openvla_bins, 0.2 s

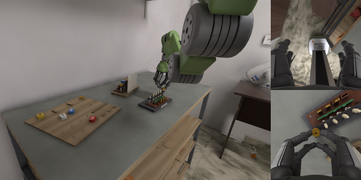R 152 -23 823, -9 89 45, -92 9 -38, 15, tips 18 -15 146, 18 16 146, -18 6 143, -18 -6 143. L -264 117 118, -5 93 37, 16 -36 92, 126, tips 18 74 147, 18 -74 147, -18 -74 147, -18 74 147. Base. Camera 357, 6 -93 -37

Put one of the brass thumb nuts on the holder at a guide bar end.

128 128 128 128 128 128 1 128 128 128 128 128 128 128 128 128 128 128 128 128 128 128 128 128 128 255 128 128 128 128 128 128 128 128 128 128 128 128 128 128 128
